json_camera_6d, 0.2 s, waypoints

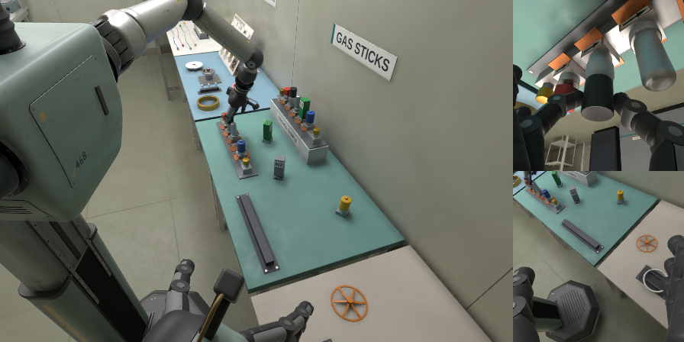R -21 149 338, 28 -8 96, 90 37 -23, 126, tips 0 -75 145, 23 74 147, 0 74 147, -23 74 147. L -114 -240 1282, -34 58 74, -42 62 -67, 25, tips 0 22 145, 23 -79 145, 0 -21 146, -23 -78 145. Base. Camera 798, 0 -75 -67
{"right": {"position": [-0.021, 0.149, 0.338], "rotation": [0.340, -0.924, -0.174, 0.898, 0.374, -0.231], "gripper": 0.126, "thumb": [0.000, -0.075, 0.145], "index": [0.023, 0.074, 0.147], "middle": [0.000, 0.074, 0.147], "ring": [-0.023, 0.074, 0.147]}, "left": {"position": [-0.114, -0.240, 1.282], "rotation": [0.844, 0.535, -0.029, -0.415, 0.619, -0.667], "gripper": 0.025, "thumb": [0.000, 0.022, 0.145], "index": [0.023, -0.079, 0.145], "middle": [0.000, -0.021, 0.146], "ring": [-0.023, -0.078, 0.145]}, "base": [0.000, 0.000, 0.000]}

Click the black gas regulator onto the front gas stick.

{"right": {"position": [-0.022, 0.149, 0.338], "rotation": [0.340, -0.924, -0.173, 0.898, 0.374, -0.232], "gripper": 0.126, "thumb": [0.000, -0.075, 0.145], "index": [0.023, 0.074, 0.147], "middle": [0.000, 0.074, 0.147], "ring": [-0.023, 0.074, 0.147]}, "left": {"position": [-0.117, -0.236, 1.287], "rotation": [0.843, 0.538, -0.026, -0.414, 0.617, -0.669], "gripper": 0.010, "thumb": [0.000, -0.001, 0.135], "index": [0.023, -0.079, 0.145], "middle": [0.000, 0.013, 0.130], "ring": [-0.023, -0.078, 0.145]}, "base": [0.000, 0.000, 0.000]}
